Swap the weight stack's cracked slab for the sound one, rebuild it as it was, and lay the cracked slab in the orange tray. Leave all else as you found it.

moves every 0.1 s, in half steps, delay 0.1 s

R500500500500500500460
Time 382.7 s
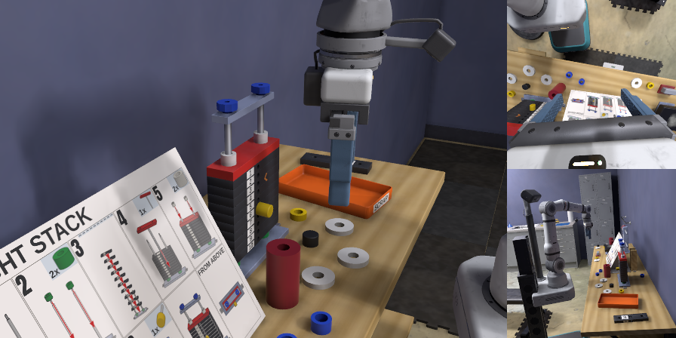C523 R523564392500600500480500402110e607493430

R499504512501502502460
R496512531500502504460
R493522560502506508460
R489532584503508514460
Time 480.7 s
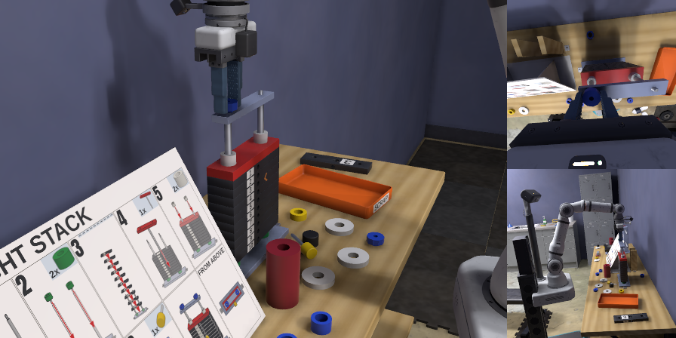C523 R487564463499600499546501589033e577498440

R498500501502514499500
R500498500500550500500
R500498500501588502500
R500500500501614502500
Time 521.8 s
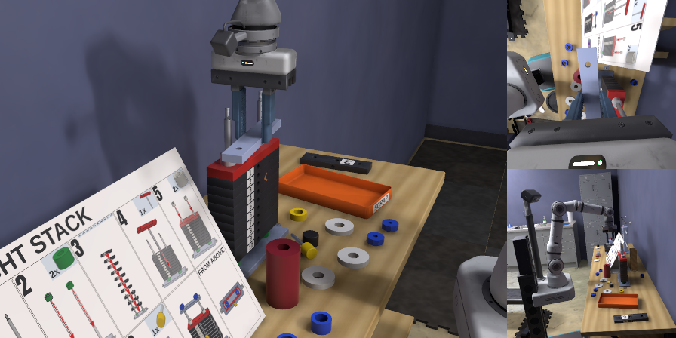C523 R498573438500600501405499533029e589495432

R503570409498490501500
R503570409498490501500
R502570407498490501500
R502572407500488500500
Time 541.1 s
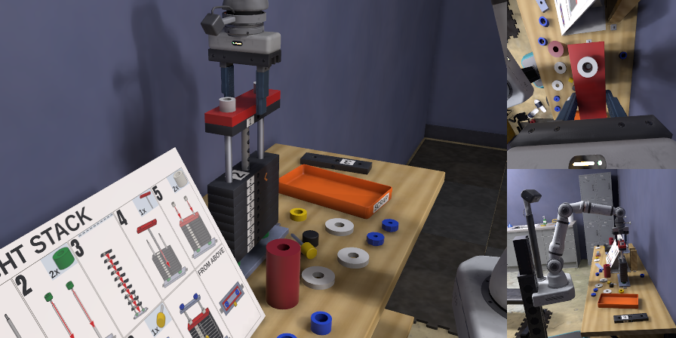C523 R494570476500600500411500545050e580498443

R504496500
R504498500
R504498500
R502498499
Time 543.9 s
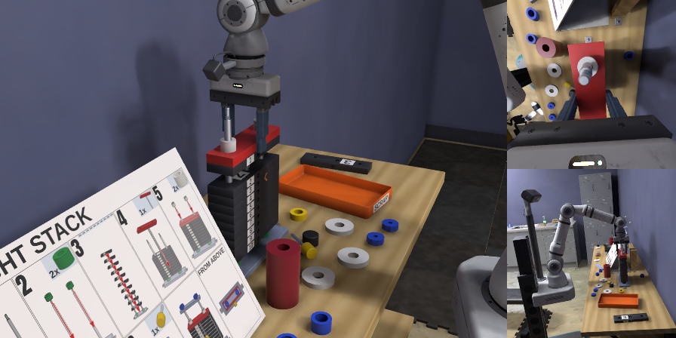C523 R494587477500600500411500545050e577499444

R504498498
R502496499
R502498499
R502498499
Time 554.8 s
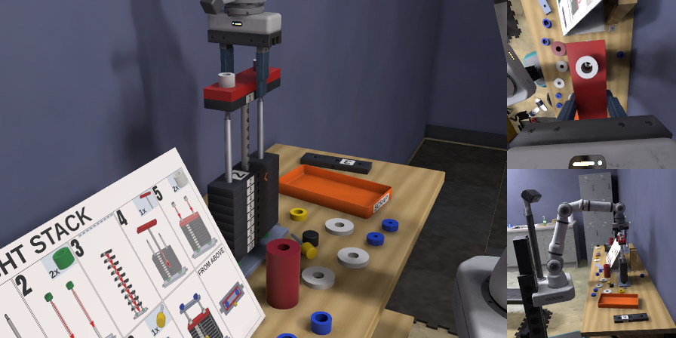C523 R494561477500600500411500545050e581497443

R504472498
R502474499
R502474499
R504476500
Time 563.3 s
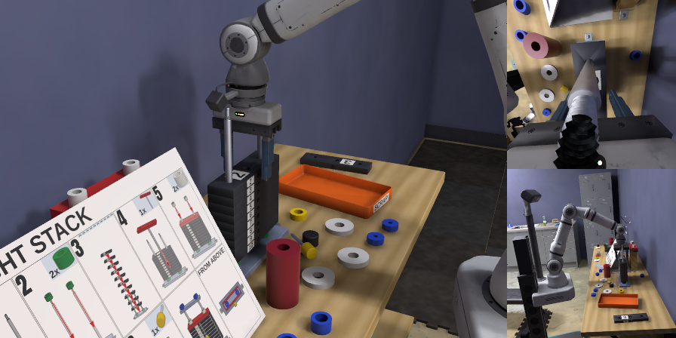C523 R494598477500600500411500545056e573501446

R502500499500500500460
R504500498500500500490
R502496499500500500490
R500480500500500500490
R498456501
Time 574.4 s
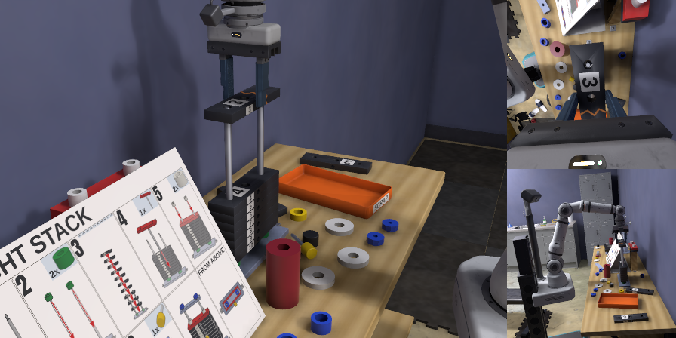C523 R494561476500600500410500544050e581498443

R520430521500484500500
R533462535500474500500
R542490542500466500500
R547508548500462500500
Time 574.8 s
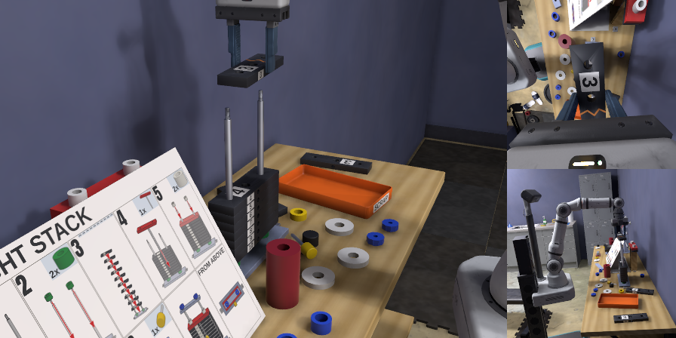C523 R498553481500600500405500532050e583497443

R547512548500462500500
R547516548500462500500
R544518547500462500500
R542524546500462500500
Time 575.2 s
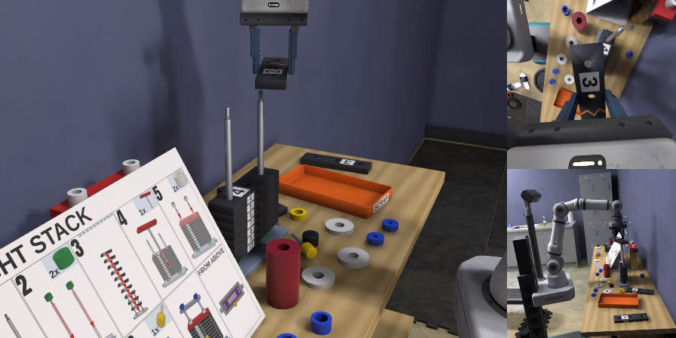C523 R508557492500600500400500502050e588496444

R538530543502462499500
R532540540502462499500
R528546537500462500500
R526552534499462498500
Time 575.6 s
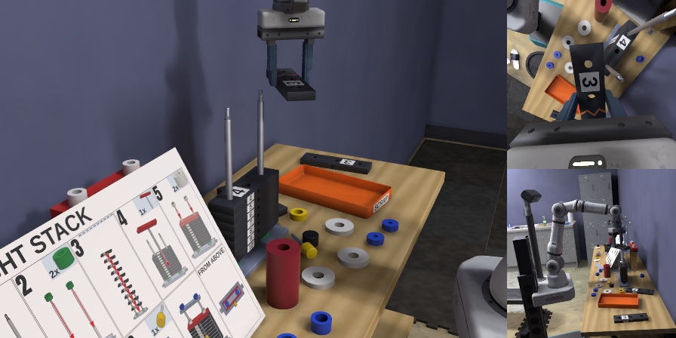C523 R514565500500600500402500479050e590496445

R524554535500462500500
R524554533500462500500
R524556533500462500500
R524556533500462500500
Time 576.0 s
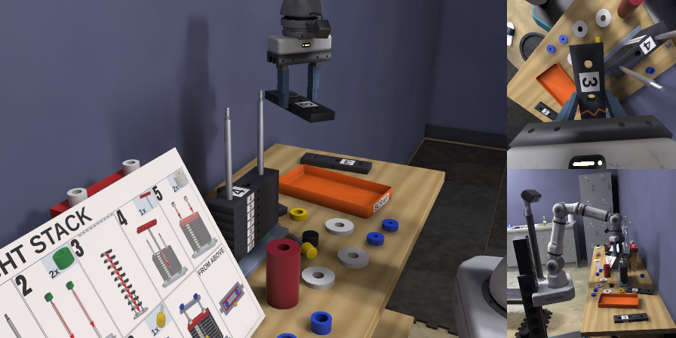C523 R519579508500600500413500451050e588497449

R524558533500462500500
R524558535500464500500
R528562537502464499500
R531568543502466499500
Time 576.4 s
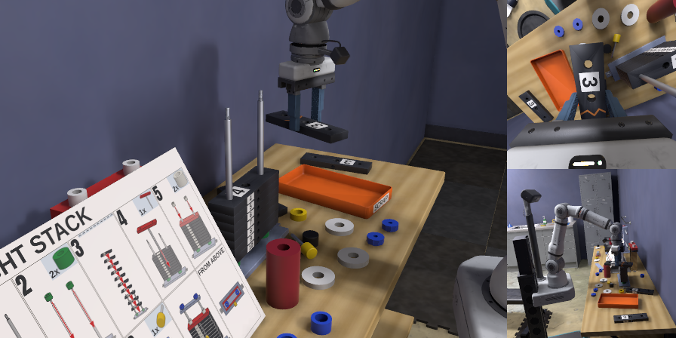C523 R524592515500600500429500430050e586498454

R534568545500470500500
R532554540499482498500
R524532528
R511510512500498500500
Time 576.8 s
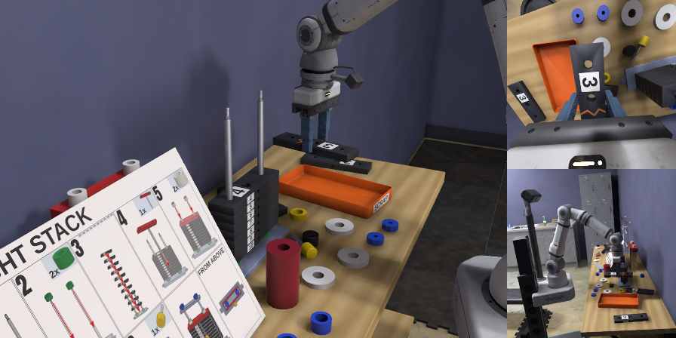C523 R530604523500600500440500420050e583501461

hold
hold
hold
hold
R510508511
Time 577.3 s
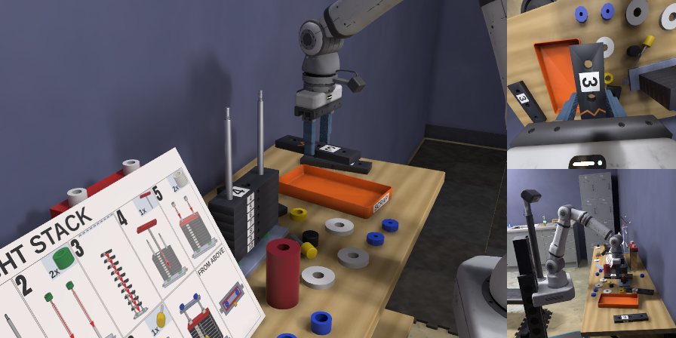C523 R530605523500600500440500420050e583501462

R522524525
R537546546
R546558560
R550570562
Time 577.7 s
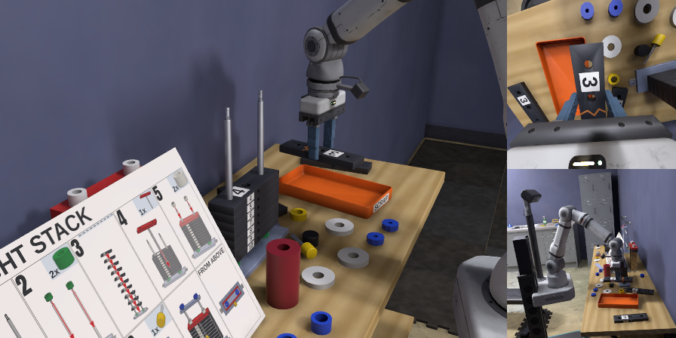C523 R535612530500600500440500420050e582504469

R545574558
R531578538
R516578519
R505566502
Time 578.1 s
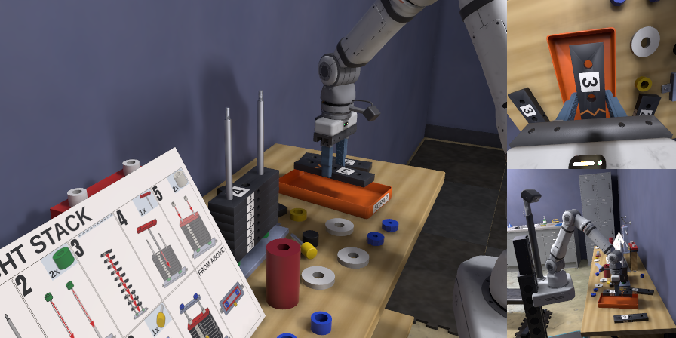C523 R543628540500600500440500420050e580511480

R502544499
R499518498
R499502498
hold
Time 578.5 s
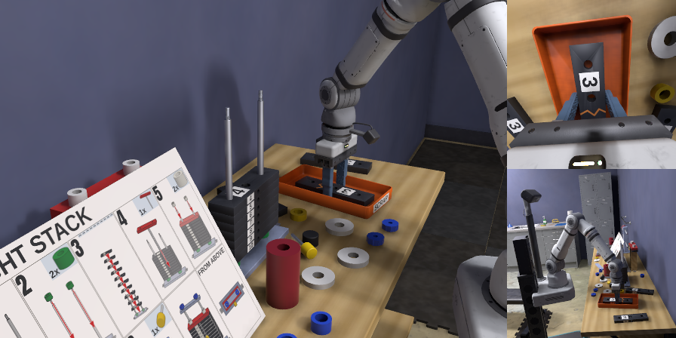C523 R543637540500600500440500420050e578513484

hold
R502500499500500500518
hold
hold
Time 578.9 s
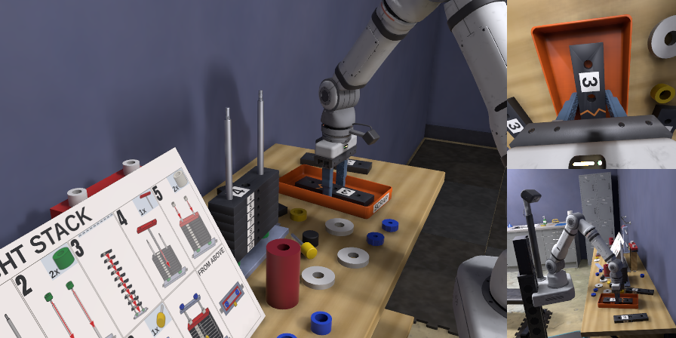C523 R543637540500600500440500420057e578513483

hold
hold
hold
R500496500
R500478500
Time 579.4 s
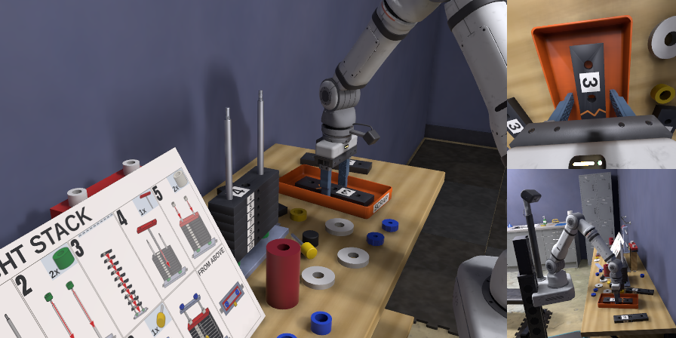C523 R543637540500600500440500420068e578513483

R500456500
R500430504
R503416514500498500500
R508428546500494500500
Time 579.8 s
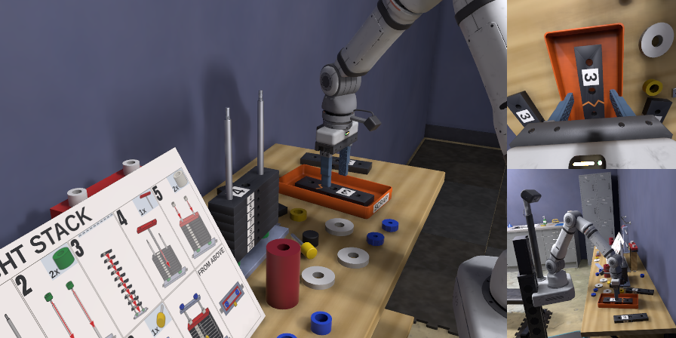C523 R543625541500600500440500420068e581509478

R515452578500490500500
R519480603500486500500
R521494611500484500500
R522502612500482500500
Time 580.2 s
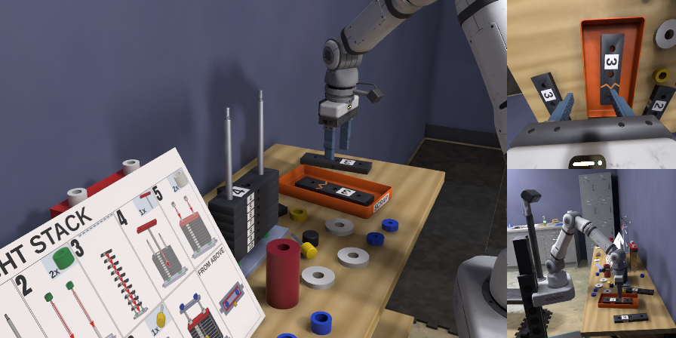C523 R546619559500600500448500415068e582514487

R521510615500482500500
R521522611500484500500
R517534599502486499500
R512544568502490499500
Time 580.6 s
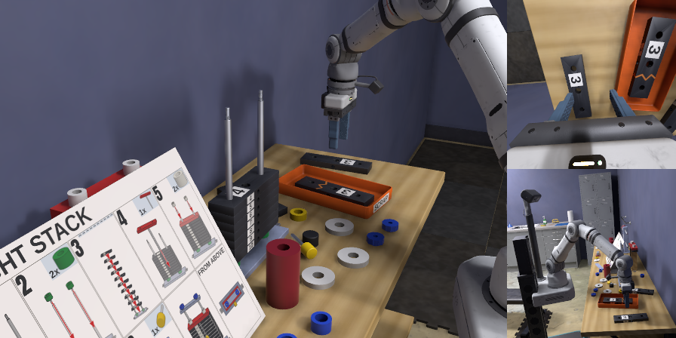C523 R550621578500600499457499410068e582523498

R507544535
R504528512
hold
hold
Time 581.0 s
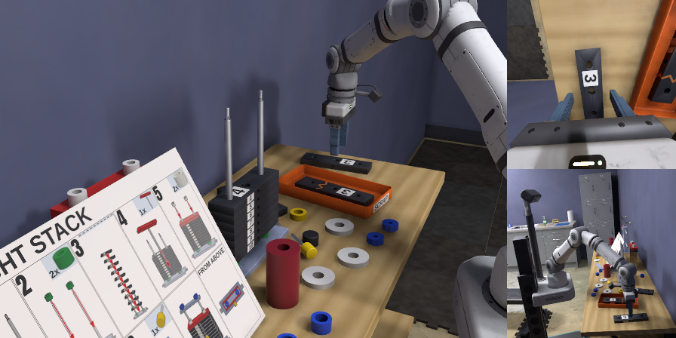C523 R551628586500600500460500409068e582532506

hold
R496512500
R492526502
R492540502
R495544503
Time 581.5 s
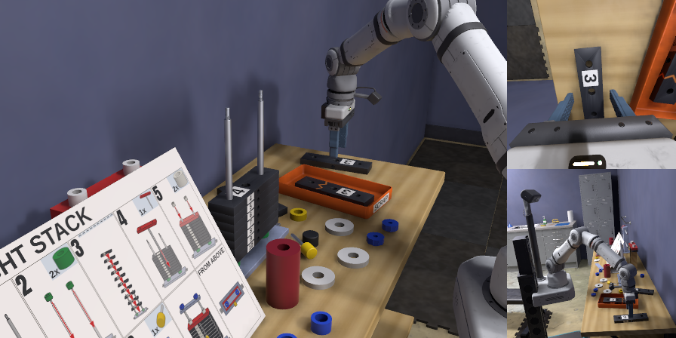C523 R550632586500600500459500409068e580534507

R498538501
R500528500
R500514500
hold
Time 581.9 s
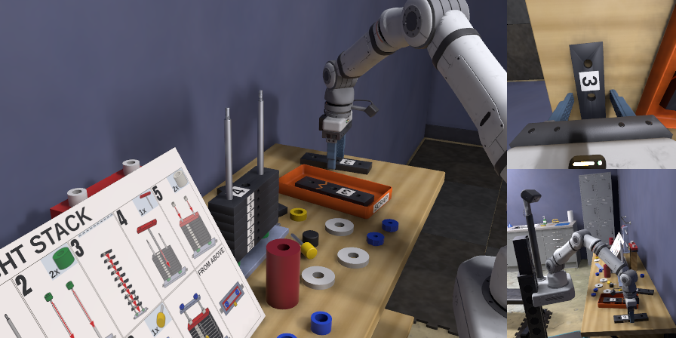C523 R550639586500600500459500409068e580537509

hold
hold
R500500500500500500460
R500500500500500500460
R500500500500500500460
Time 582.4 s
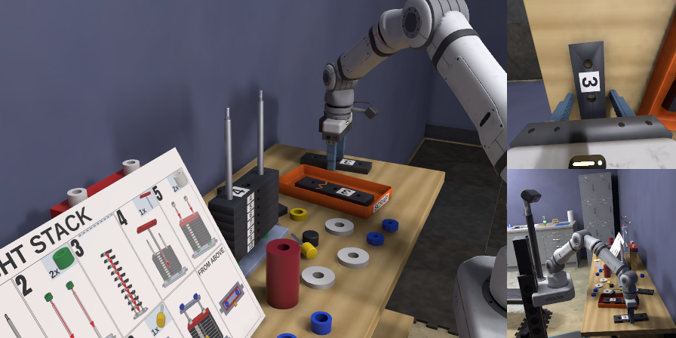C523 R550639586500600500459500409059e580537509

R500498500500500500460
R500498500500500500460
R500498500500500500490
R500492500500500500490
R500482500500500500490
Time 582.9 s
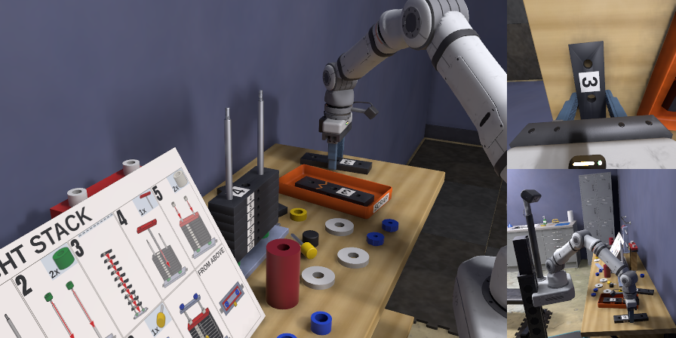C523 R550639586500600500459500409050e580537509

R500462500
R500436500
R498416492500504500500
R490396476500510500500
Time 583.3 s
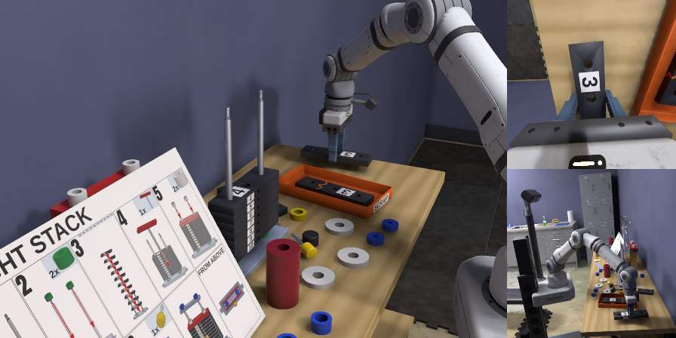C523 R550630586500600500459500409050e581533506

R481392454500518500500
R472400431500526500500
R469418417500532500500
R464426413500536500500
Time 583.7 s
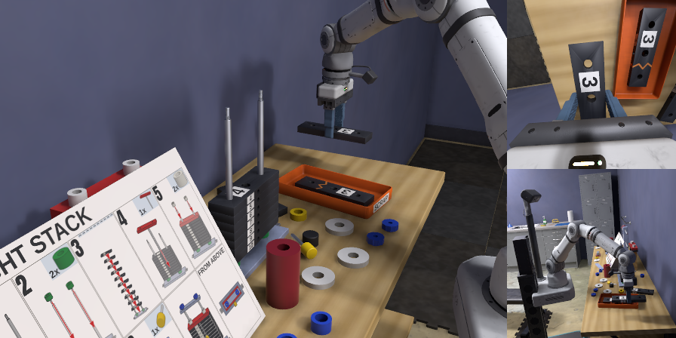C523 R545611574500600500444500417050e581520494

R464428408500536500500
R463430406500536500500
R463432406500538500500
R462432407500538500500
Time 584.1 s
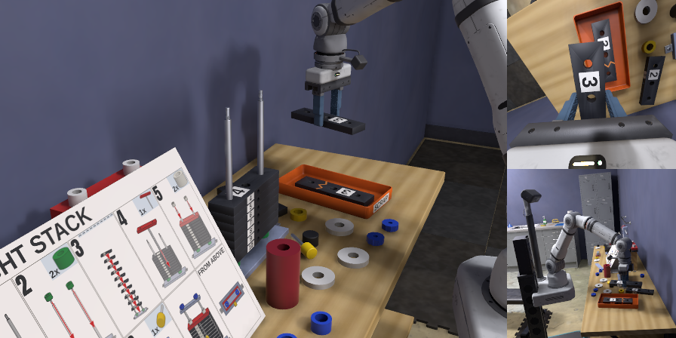C523 R538600558500600500427500431050e581512483

R462432407498538501500
R461432406498536501500
R462434405500536500500
R463434406500538500500
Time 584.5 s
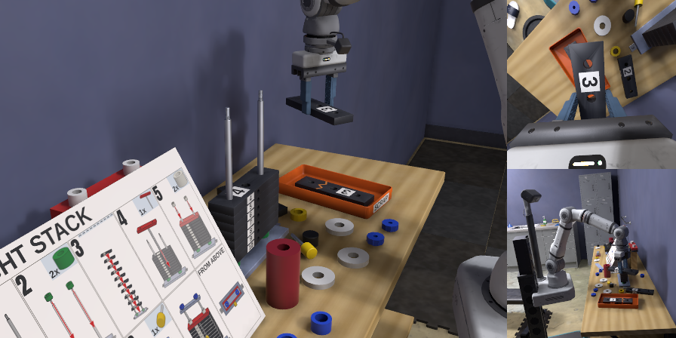C523 R530586537500600500411500455050e584502466

R462432407500538500500
R462432407498538501500
R462432407498536501500
R462434407498536501500
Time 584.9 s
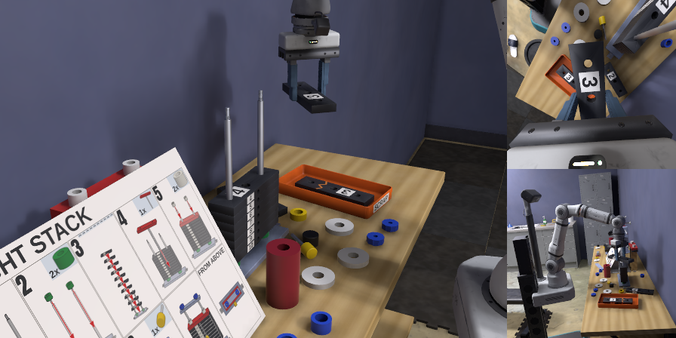C523 R523576521500600499403500477050e586499457

R460434408500538500500
R457436407500538500500
R453438407500538500500
R445442409501538502500
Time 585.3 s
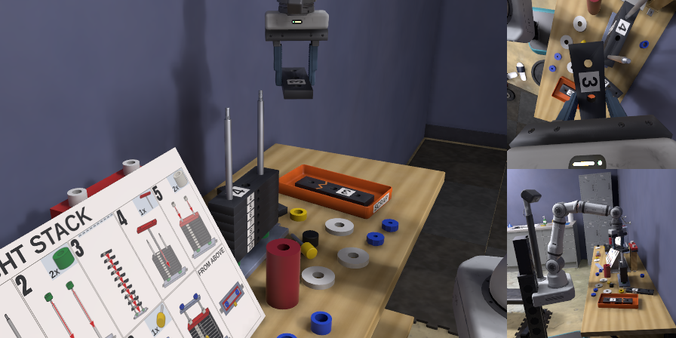C523 R516564503500600499400500503050e589496448

R436450414501538502500
R429456417501538502500
R430470426500538500500
R435488434500534500500
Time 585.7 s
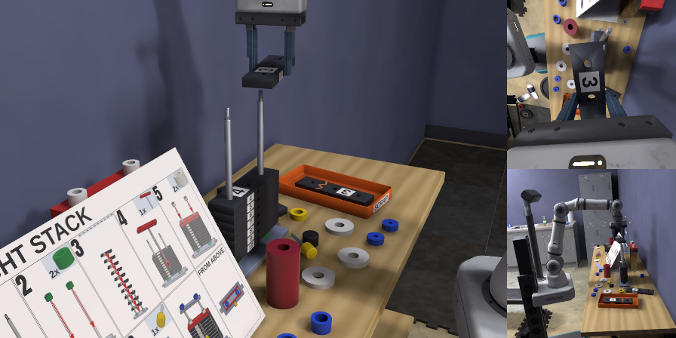C523 R503555486500600500404500529050e587496443

R449510449500526500500
R467526470500516500500
R486528487500508500500
R496514497
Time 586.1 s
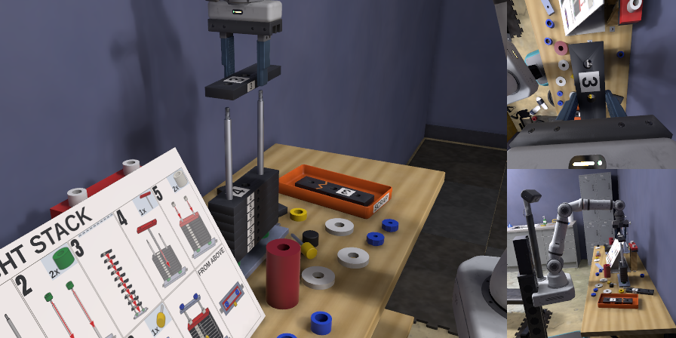C523 R494558477501600500410501545050e581497443

hold
hold
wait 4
R504494500
hold
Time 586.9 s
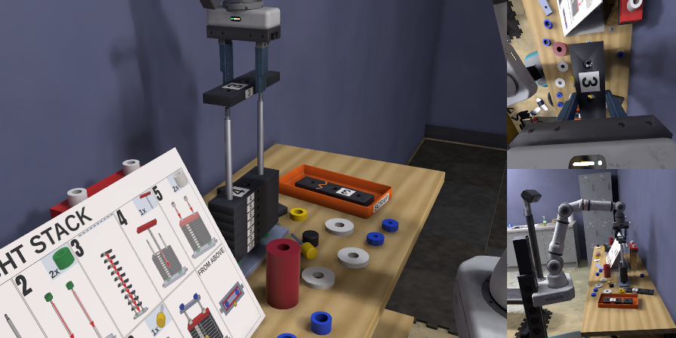C523 R494560477501600500411500545050e580498443

hold
hold
R500504500
R500514500
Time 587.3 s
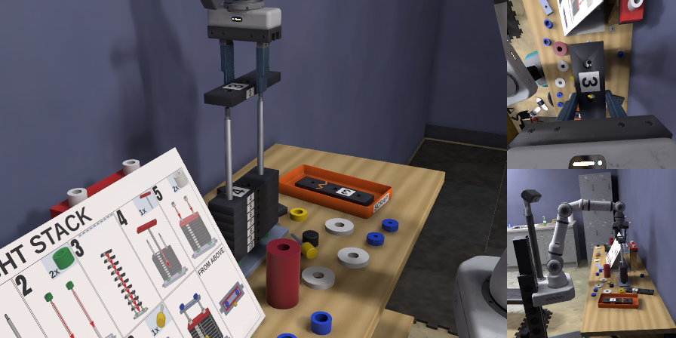C523 R494560477501600500411500545050e581498443

R500524500
R502526499
R502526499
R502528499
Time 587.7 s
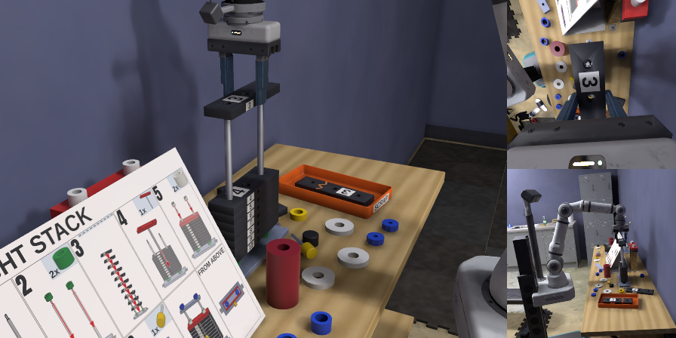C523 R494566477500600500411500545050e580498443

R502540499
R502552499
R502564499499500498500
R502568499495500496500
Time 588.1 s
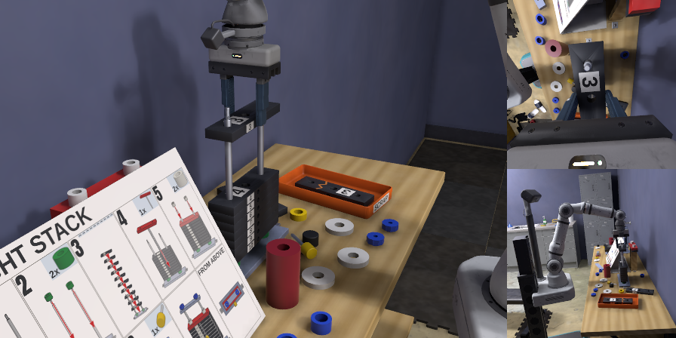C523 R494578477501600500411501545050e578498444

R502572499
R503572501497500495500
R502570499
R502566499
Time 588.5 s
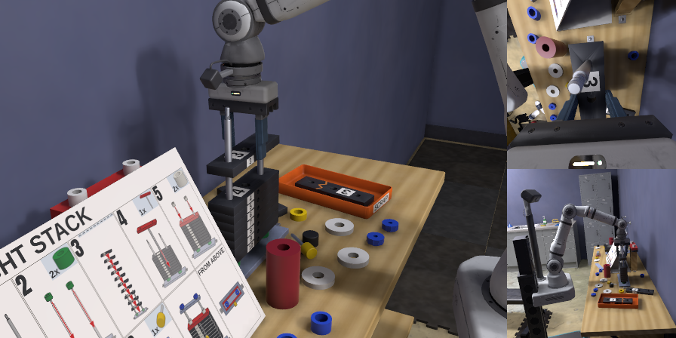C523 R494594477504600498411505545050e572501446

R502552499
R502534499
R500514500
hold
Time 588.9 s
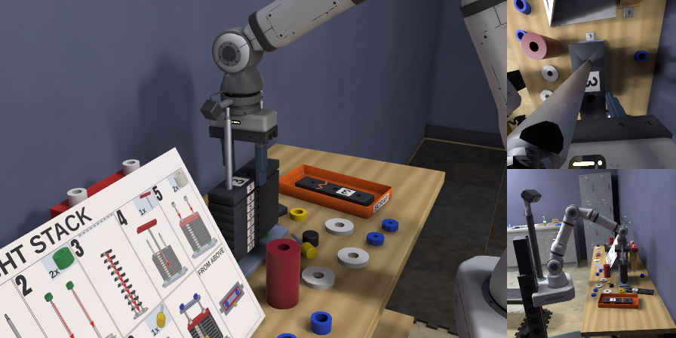C523 R494603477504600498411505545050e569503447

hold
R502500499500500500518
hold
hold
hold
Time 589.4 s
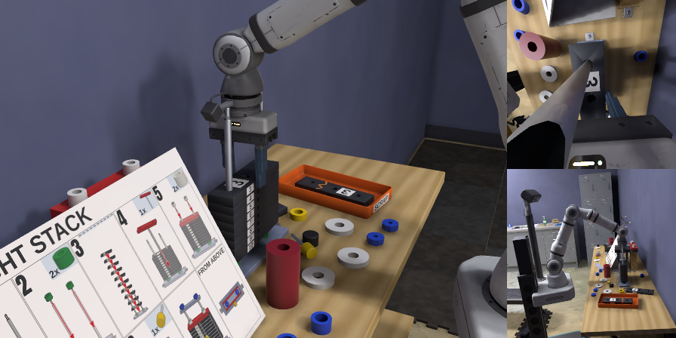C523 R494603477503600498411504545053e569502447

hold
hold
R500496500
R500478500
R501452502
